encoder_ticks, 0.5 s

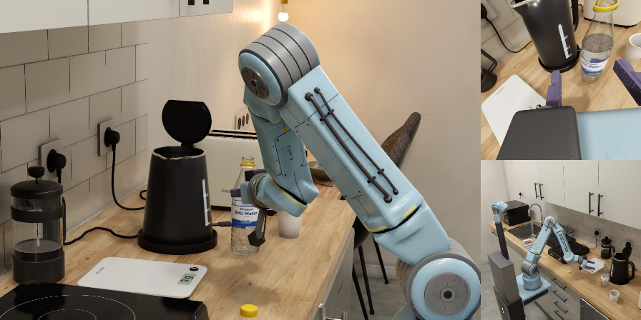R joints -12 36 -61 139 10 -64 52, 459 -324 165, 68 -69 -26, -71 -71 1, 72. Torso joints 542. Base. Camera 85 1197 572, 23 -95 -21, -97 -24 3
1906,2461,1352,3630,2163,1315,2637,72,542,0,0,2048

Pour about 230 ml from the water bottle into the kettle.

2000,2572,1414,3637,2323,1154,2713,72,542,0,0,2048
